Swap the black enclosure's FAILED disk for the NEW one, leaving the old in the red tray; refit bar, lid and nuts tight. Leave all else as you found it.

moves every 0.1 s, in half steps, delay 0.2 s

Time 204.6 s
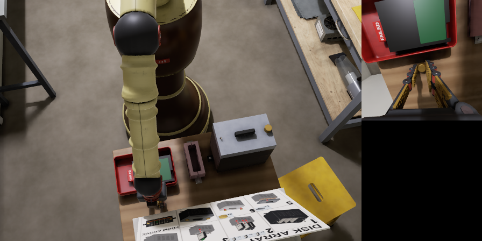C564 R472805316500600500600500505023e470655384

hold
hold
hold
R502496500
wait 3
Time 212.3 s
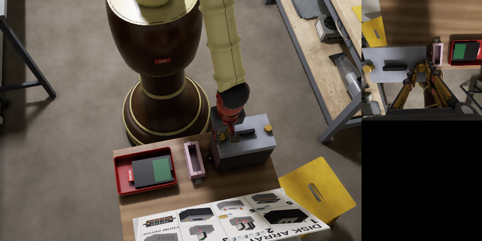C564 R529756360500600500402500478023e501605419

hold
R496502504
R498496502
hold
hold
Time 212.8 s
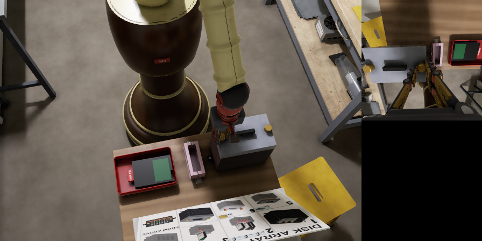C564 R529756360500600500402500478023e501605419

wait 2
R498496502500508500504
R498496502500550500500
R498496502500596500500
R498498502500624500500
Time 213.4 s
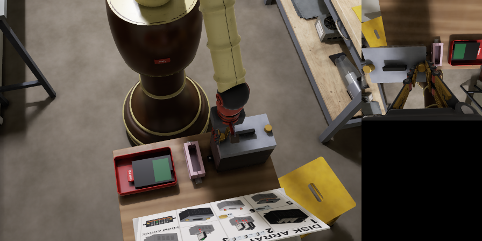C564 R529756360500600500402500482023e501604419

R498498502500628502500
R498498502500630502500
R498498502500630502500
R498498502500630502500
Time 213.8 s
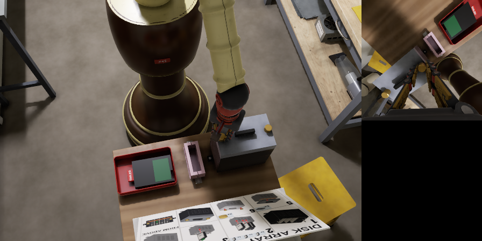C564 R529756360500600500414500552023e501605419

R498498502500630502500
R498498502500630502500
R498498504500630500500
R498498504500630500500
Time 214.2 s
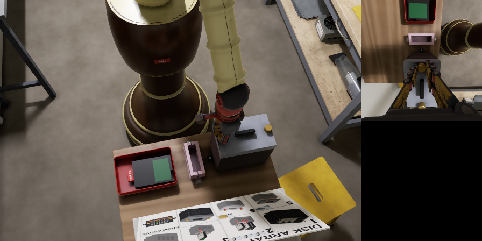C564 R529756360500600500498500600023e501605419

R498498504500630500500
R498498504500630500500
R498498504500630500500
R498498504500630502500
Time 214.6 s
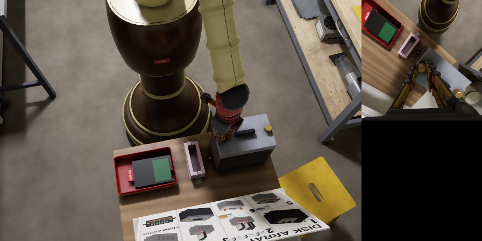C564 R529756360500600500569500572023e501605419

R498498504500630502500
R498498504500630502500
R498498504498630500500
R500498504498630502500
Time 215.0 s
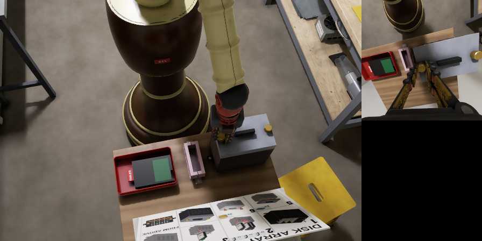C564 R529756360500600500600500490023e501605419

R500500504500630502500
R500500502500630500500
R498500502500630500500
R498500502500630500500
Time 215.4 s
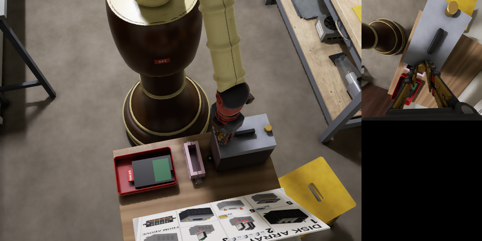C564 R529756360500600500545500411023e501605419

R498500502498630500500
R498500502498630500500
R498500502500622500500
R498500502500580500500
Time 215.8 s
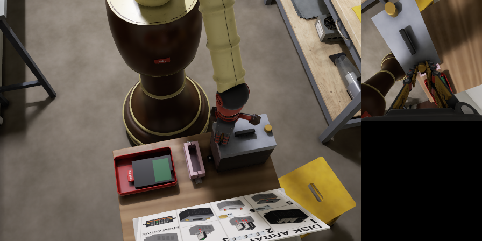C564 R529756360500600500458500409023e501605419

R498500502500534500500
hold
hold
R498496502
